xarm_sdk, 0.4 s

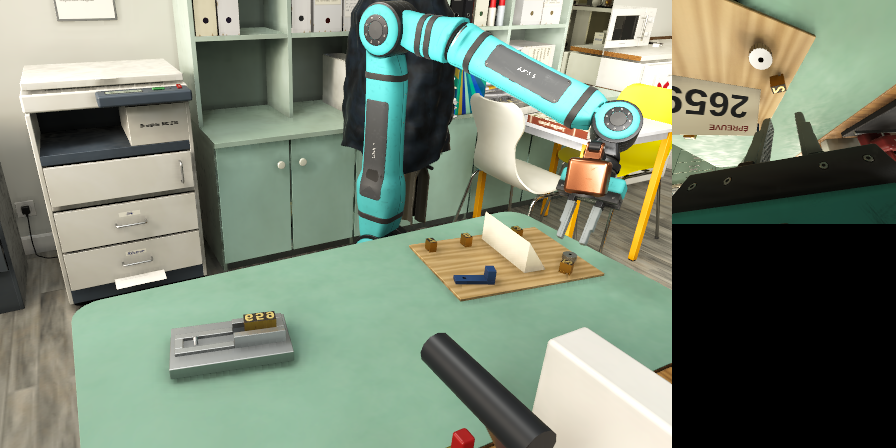R 588 -17 909, 11 -55 -82, 98 20 0, 31. Camera 1015 -931 1353, -71 56 -43, 62 79 1
arm.set_servo_cartesian([587.7, -16.9, 908.9, -179.7, 34.5, 101.9])
arm.set_gripper_position(239)

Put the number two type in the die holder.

arm.set_servo_cartesian([587.8, -15.9, 876.5, -179.5, 34.1, 102.0])
